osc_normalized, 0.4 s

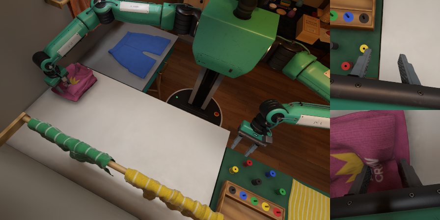R 548 -735 838, -5 0 -100, 100 1 -5, 55. L 525 223 990, 47 -4 -88, -10 -99 -1, 50. Base. Camera 871 -35 1664, -48 -14 -87, -42 90 9

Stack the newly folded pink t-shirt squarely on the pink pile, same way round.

[0.007, 0.002, -0.004, 0.000, 0.000, 0.000, 0.01, 0.000, 0.000, 0.000, 0.000, 0.000, 0.000, 0.08, 0.000, 0.000, 0.000]
